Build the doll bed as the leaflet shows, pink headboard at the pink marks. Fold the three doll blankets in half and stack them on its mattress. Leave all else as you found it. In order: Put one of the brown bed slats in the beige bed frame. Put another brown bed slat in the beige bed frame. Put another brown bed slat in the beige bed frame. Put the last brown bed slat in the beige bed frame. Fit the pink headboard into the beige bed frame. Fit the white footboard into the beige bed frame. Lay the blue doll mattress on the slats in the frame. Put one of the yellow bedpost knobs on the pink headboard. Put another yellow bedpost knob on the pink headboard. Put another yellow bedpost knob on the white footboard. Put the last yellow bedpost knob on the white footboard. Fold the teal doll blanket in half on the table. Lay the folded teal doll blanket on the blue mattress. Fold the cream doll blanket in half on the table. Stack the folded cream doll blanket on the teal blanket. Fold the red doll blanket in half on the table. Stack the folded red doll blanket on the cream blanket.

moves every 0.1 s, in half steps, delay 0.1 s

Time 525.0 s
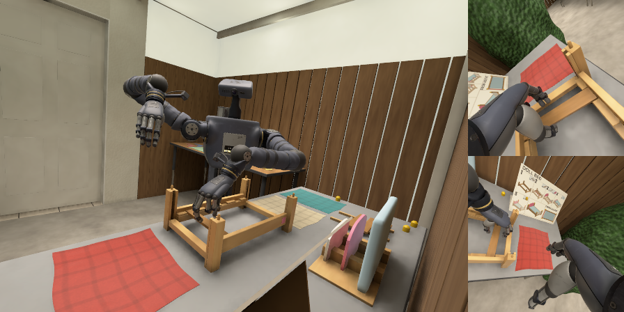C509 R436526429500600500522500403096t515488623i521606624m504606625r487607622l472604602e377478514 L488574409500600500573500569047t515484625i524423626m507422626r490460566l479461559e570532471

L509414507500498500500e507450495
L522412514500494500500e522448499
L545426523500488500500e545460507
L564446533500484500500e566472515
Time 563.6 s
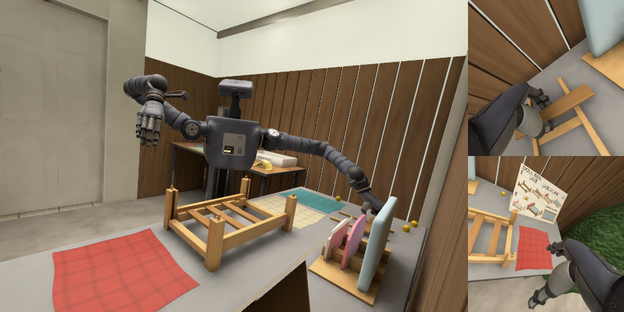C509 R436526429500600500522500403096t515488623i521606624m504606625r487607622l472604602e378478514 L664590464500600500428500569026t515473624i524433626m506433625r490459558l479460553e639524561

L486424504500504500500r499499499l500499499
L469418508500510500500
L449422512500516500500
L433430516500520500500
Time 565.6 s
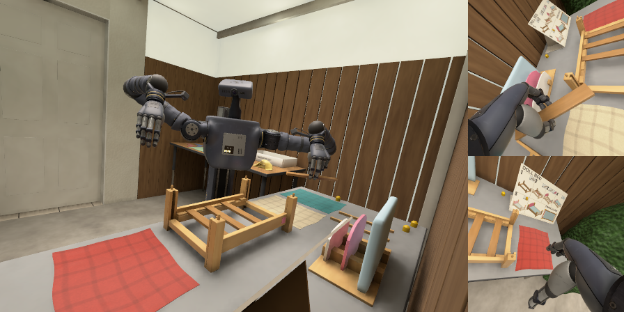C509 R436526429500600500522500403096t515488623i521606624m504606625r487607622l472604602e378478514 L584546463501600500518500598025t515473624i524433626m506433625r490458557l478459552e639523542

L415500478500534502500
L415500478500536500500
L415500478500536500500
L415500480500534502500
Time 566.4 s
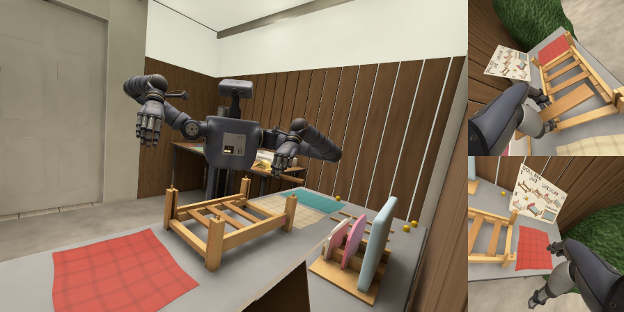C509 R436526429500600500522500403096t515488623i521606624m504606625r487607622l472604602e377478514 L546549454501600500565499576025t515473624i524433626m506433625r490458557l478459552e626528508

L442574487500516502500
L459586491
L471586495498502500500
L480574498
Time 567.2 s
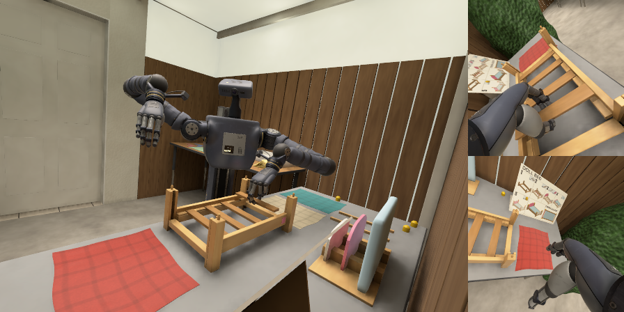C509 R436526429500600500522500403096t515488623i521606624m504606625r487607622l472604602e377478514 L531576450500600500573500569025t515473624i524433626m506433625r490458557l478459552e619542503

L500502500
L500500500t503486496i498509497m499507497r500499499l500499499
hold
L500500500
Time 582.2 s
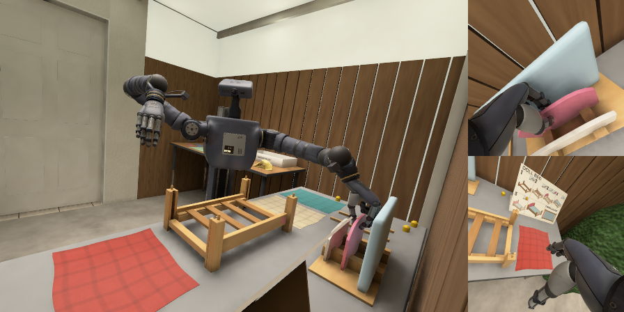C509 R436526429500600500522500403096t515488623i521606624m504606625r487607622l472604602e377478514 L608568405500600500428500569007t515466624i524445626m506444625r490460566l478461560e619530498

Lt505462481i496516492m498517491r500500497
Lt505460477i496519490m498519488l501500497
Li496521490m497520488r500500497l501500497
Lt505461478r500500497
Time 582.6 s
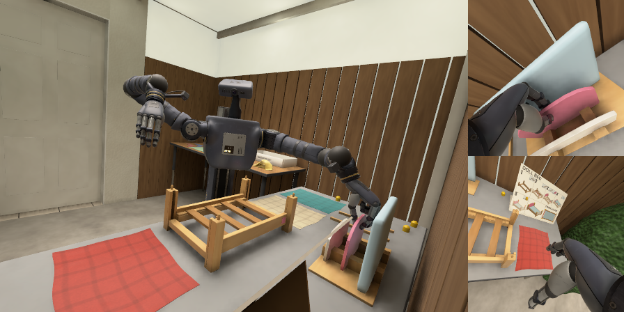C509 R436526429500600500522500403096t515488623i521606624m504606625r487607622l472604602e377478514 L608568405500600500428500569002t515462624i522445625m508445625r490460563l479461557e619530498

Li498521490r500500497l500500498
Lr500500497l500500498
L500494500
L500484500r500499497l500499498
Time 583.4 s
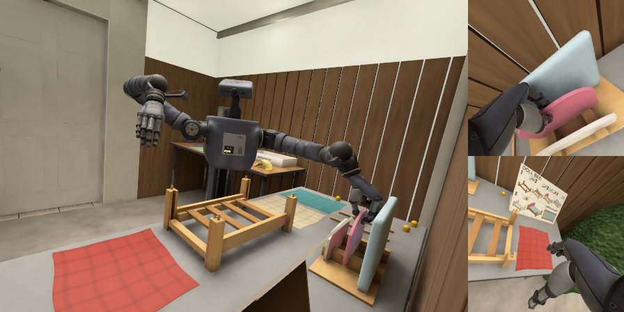C509 R436526429500600500522500403096t515488623i521606624m504606625r487607622l472604602e378478514 L608561405500600500428500569002t515462624i522445625m507445625r490459557l479460552e619526497

L498428500
L498420500m499520488r499499499l500499499
L498418502
L496418504500502498500
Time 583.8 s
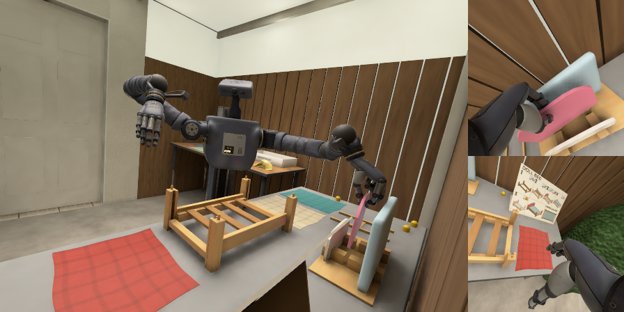C509 R436526429500600500522500403096t515488623i521606624m504606625r487607622l472604602e378478514 L608545405500600500428500569002t515462624i522445625m506446625r490458556l478458551e617519495

L489422511500508498500e498458502
L476430521500518500500
L467444528500526500500
L462464535500528500500
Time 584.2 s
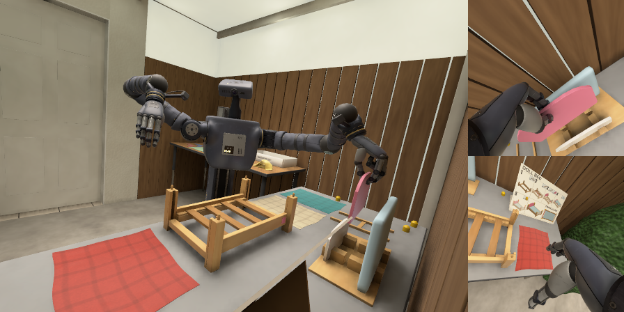C509 R436526429500600500522500403096t515488623i521606624m504606625r487607622l472604602e378478514 L604529408500600500435500576002t515462624i522445625m506446625r490458556l478458551e618512497

L460480537500530502500
L458492537500532502500
L458496537500532500500t504462478r500499500
L458498537502532500500
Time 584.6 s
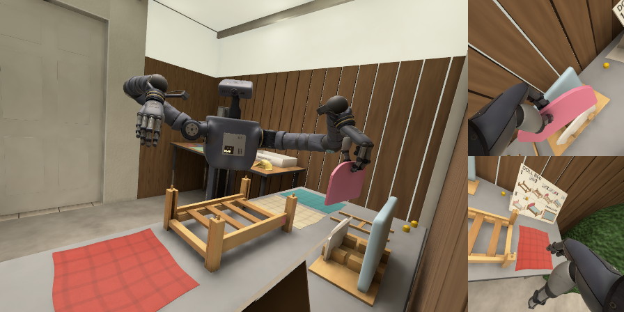C509 R436526429500600500522500403096t515488623i521606624m504606625r487607622l472604602e378478514 L596526416500600499454501589002t515462624i522445625m506446625r490458556l478458551e622513501

L458498535502532502500
L460498535500530502500
L460498537500530500500
L460498537500532500500
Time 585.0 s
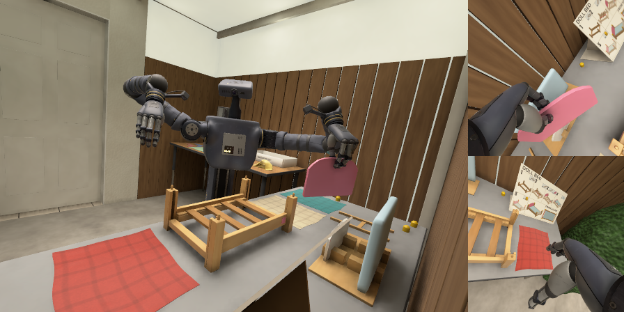C509 R436526429500600500522500403096t515488623i521606624m504606625r487607622l472604602e378478514 L586525424500600500476500597002t515462624i522445625m506446625r490457556l478458551e625515505

L458498537500532502500e510498515
L458498537502532502500
L458498537502532500500
L458498535500530500500
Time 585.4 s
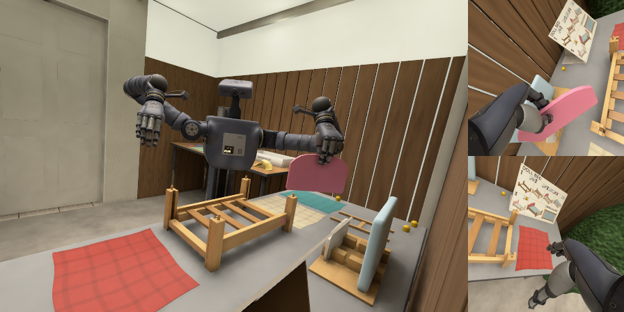C509 R436526429500600500522500403096t515488623i521606624m504606625r487607622l472604602e378478514 L577525432500600500500500600002t515462624i522445625m506446625r490457556l478458551e627515508

L458498535500530502500
L458498537500532502500
L460498537500532500500
L460498537500532500500
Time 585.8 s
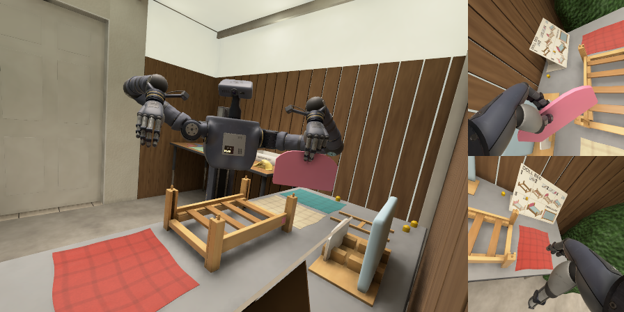C509 R436526429500600500522500403096t515488623i521606624m504606625r487607622l472604602e378478514 L568525440500600500524500597002t515462624i522445625m506446625r490457556l478458551e627517509

L458498537502530500500
L458498535502530500500t503462479m499520487
L458498535502532502500
L458498537500532502500
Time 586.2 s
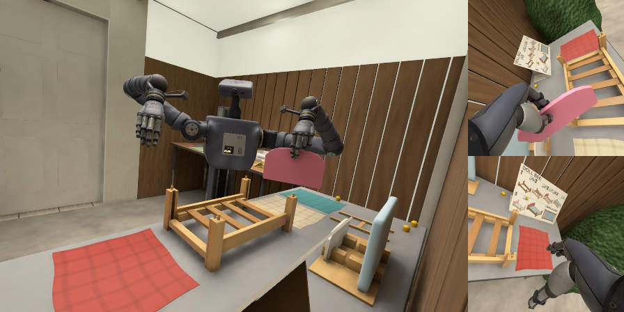C509 R436526429500600500522500403096t515488623i521606624m504606625r487607622l472604602e378478514 L559524448501600500546500589002t515462624i522445625m506446625r490457556l478458551e627518508

L458498537500532500500
L458500537500532500500
L460508535500528502500
L461518533502522502500
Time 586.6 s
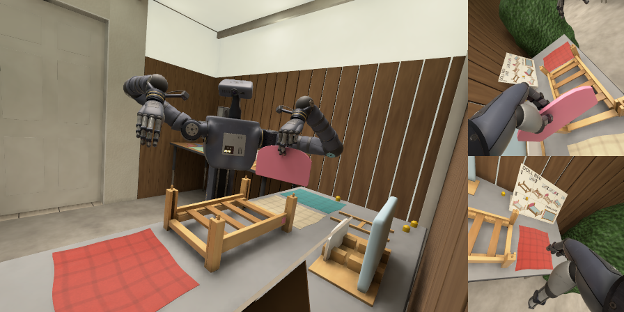C509 R436526429500600500522500403096t515488623i521606624m504606625r487607622l472604602e378478514 L550525456500600500566500575002t514462624i522445625m506446625r490457556l478458551e625519506

L471528527502516500500
L480534518
L489530511e505510507
L495522507e505506507
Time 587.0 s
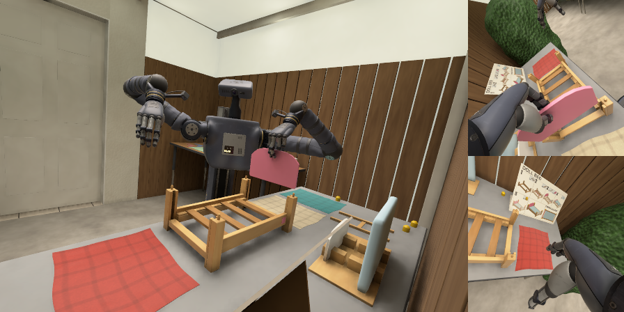C509 R436526429500600500522500403096t515488623i521606624m504606625r487607622l472604602e378478514 L544531461500600501573499569002t514462624i522445625m506446625r490457556l478458551e625522506

L496512502e502502504
hold
hold
hold
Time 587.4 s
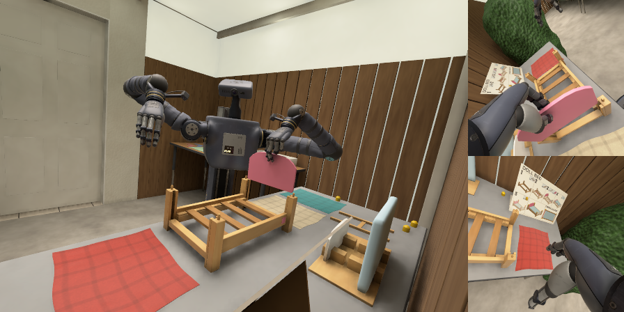C509 R436526429500600500522500403096t515488623i521606624m504606625r487607622l472604602e378478514 L543533462500600500573500569002t514462624i522445625m506446625r490457556l478458551e626522506

L500500502500502500500
L500500502498502502500
L500500500498504502500
L500500500498504502500
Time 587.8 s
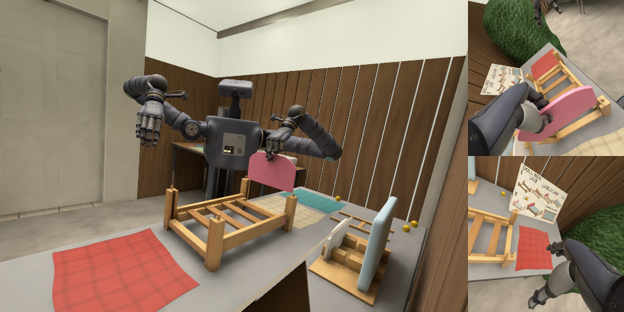C509 R436526429500600500522500403096t515488623i521606624m504606625r487607622l472604602e378478514 L543533462499600500574501567002t514462624i522445625m506446625r490457556l478458551e626523507

L500500502498504502500t502463480m499521487
L500502502498506504500
hold
L500500500500504502500
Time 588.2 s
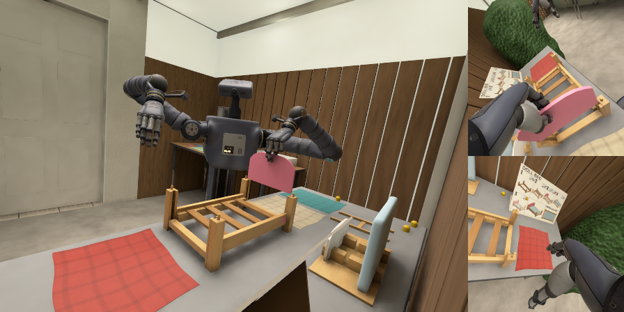C509 R436526429500600500522500403096t515488623i521606624m504606625r487607622l472604602e378478514 L543534462497600499576503565002t514462624i522445625m506446625r490457556l478458551e627524508

hold
L500500502500502502500
hold
hold
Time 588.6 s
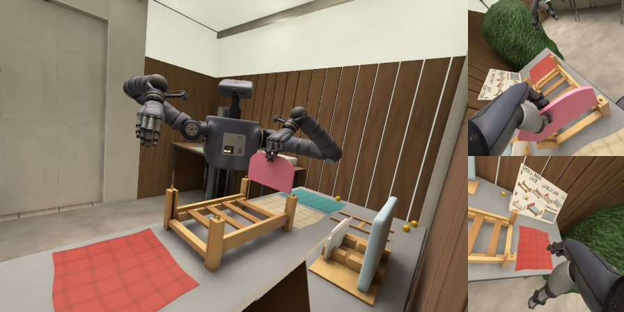C509 R436526429500600500522500403096t515488623i521606624m504606625r487607622l472604602e378478514 L543534462496600499577504564002t514462624i522445625m506446625r490457556l478458551e627525508

hold
hold
L500500500498498498500
L500502500
L498502500
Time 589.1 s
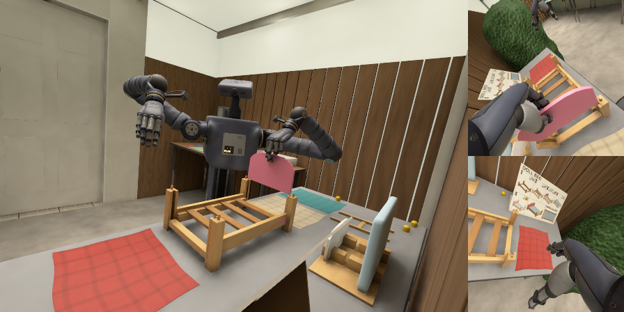C509 R436526429500600500522500403096t515488623i521606624m504606625r487607622l472604602e378478514 L543534462496600498577504564002t514462624i522445625m506446625r490457556l478458551e627525509

L498502500
L500504500
L500506500
L500508500
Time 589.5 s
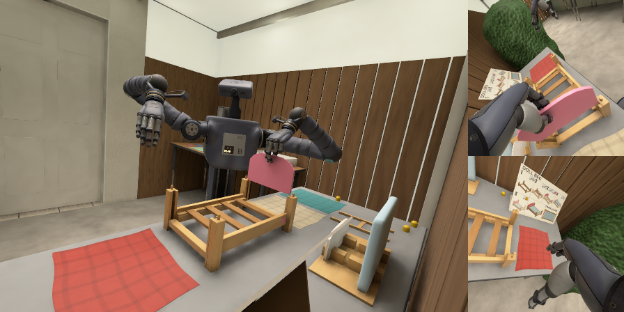C509 R436526429500600500522500403096t515488623i521606624m504606625r487607622l472604602e378478514 L543535462496600498577504564002t514462624i522445625m506446625r490457556l478458551e627525509

L500508500
L500508500
L500506500
hold
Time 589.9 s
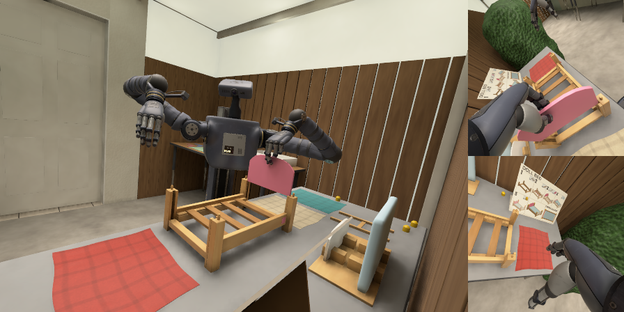C509 R436526429500600500522500403096t515488623i521606624m504606625r487607622l472604602e378478514 L543537462497600498577504564002t514462624i522445625m506446625r490457556l478458551e627526509

L500500500
L500500500
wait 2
L500502500
L500506500
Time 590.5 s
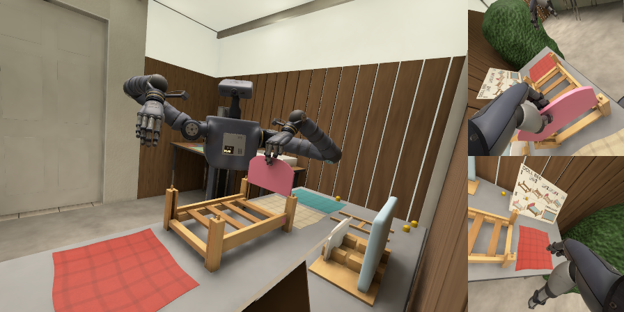C509 R436526429500600500522500403096t515488623i521606624m504606625r487607622l472604602e378478514 L543537462496600498577504564002t514462624i522445625m506446625r490457556l478458551e627526509

L500512500
L500516502
L500522502
L500526502
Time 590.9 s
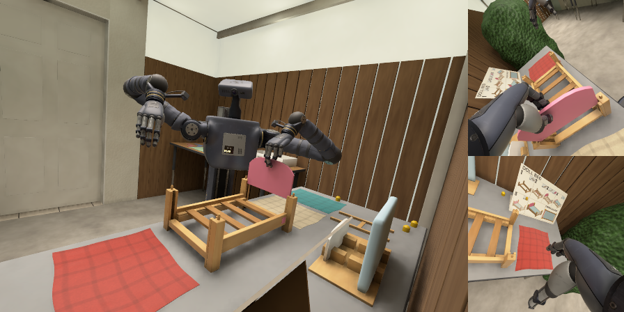C509 R436526429500600500522500403096t515488623i521606624m504606625r487607622l472604602e378478514 L543540462496600498577504564002t514462624i522445625m506446625r490457556l478458551e628528510

L500526500
L500526500t502463480i497520490m499521486
L500528500
L500526500i497518491
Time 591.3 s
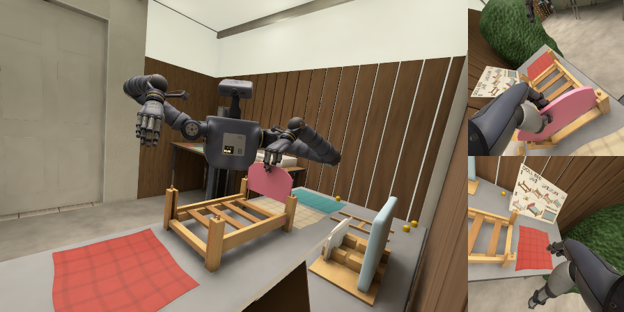C509 R436526429500600500522500403096t515488623i521606624m504606625r487607622l472604602e378478514 L543546462496600498577504564002t514462624i525446625m506446625r490457556l478458551e628531512

L500526502i495514493
L500526500i496517492
L500528500i498522489
L500526500i497519491
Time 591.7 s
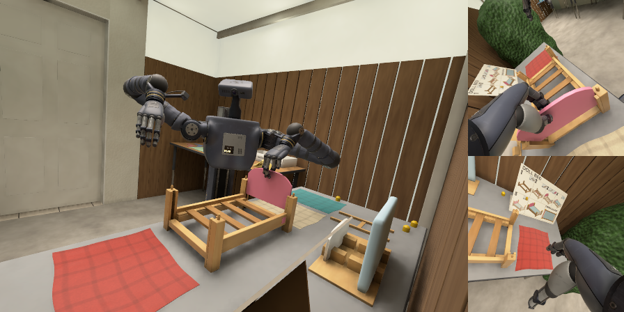C509 R436526429500600500522500403096t515488623i521606624m504606625r487607622l472604602e378478514 L543553462496600498577504564002t514462624i522445625m506446625r490457556l478458551e629534514

L500526500
L500524500
L500520500i499522489
L500516502
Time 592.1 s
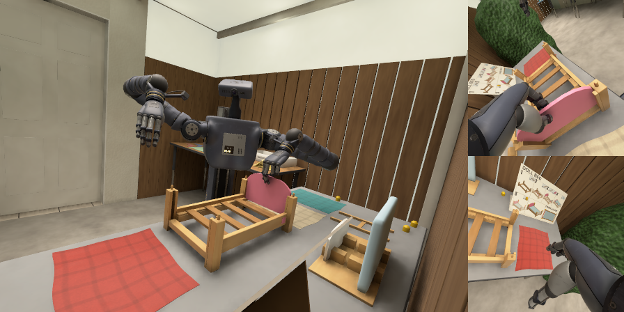C509 R436526429500600500522500403096t515488623i521606624m504606625r487607622l472604602e378478514 L543558462496600498577504564002t513462624i519445625m505446625r490457556l478458551e629537515

L500510500
L500506500i497519491
hold
Li496516492m499521486
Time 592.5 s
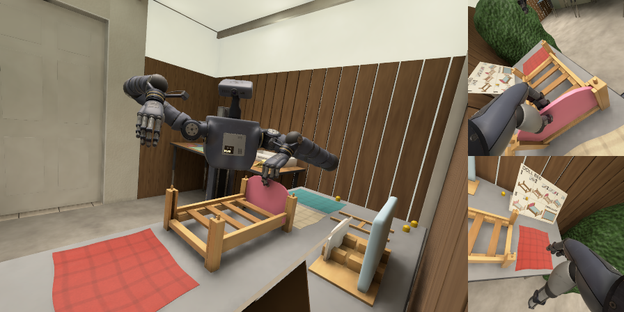C509 R436526429500600500522500403096t515488623i521606624m504606625r487607622l472604602e378478514 L543560462496600498576504564002t514463624i526446625m506446625r490457556l478458551e629538516

Li494513494
hold
Li496517492
L500504500
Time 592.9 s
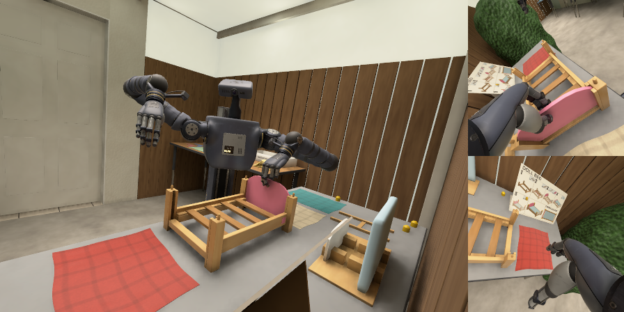C509 R436526429500600500522500403096t515488623i521606624m504606625r487607622l472604602e378478514 L543560462496600498577504564002t514462624i525445625m506446625r490457556l478458551e629538516

L500506500i494515493
L500508502t502462480i492512495
L500510502i493514494
Lt504463480i494517492
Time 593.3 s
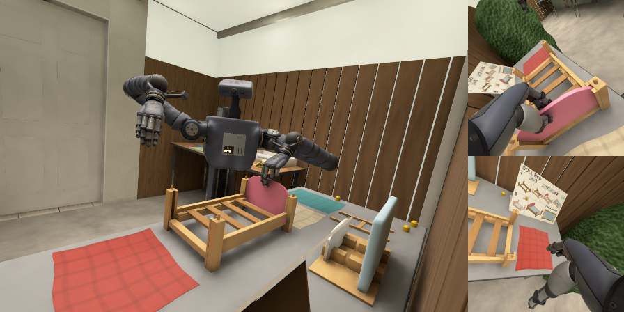C509 R435526429500600500522500403096t515488623i521606624m504606625r487607622l472604602e378478514 L543560462496600498576504564002t513462624i525445625m506446625r490457556l478458551e629538516

hold
Li495519491
Li499522489
hold
